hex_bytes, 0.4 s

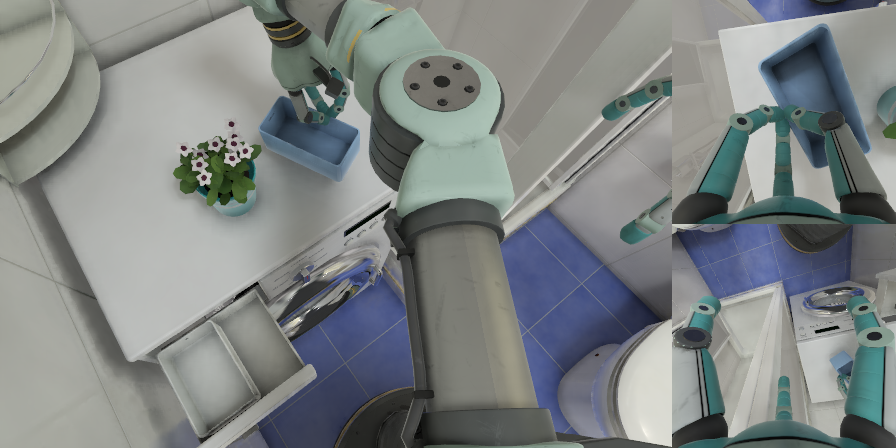R 335 322 201, 0 100 0, -99 0 16, 142, tips 0 -82 147, 71 41 147, -71 41 147. L -1 503 414, 29 95 -7, -46 8 -88, 0, tips 0 8 146, 5 -4 145, -5 -5 144. Camera 1466, 3 92 40, 100 -3 0

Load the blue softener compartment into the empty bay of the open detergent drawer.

800800800800800800000800800800800800800800800800A1077C8D37F2879823C95800800800800800800800800800
